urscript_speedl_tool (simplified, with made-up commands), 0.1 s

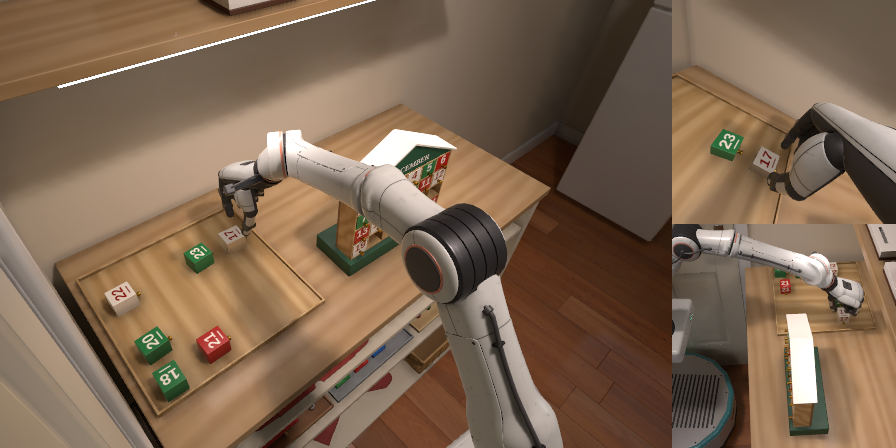R -190 761 767, -10 99 -6, -63 -2 78, 31, tips 22 30 177, 22 103 178, 9 62 106, -14 57 94, -30 55 85. Base. Camera 852, 4 71 71, 100 -6 0

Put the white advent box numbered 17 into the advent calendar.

speedl(in_tool([-0.007, 0.009, 0.018, 0.07, -0.07, -0.04]), a=5)
rq_move(198)
set_thumb([0.000, 0.000, 0.000])
set_index([0.000, 0.000, 0.000])
set_middle([0.000, 0.000, 0.000])
set_ring([0.000, 0.000, 0.000])
set_little([0.000, 0.000, 0.000])
set_base([0.000, 0.000, 0.00])
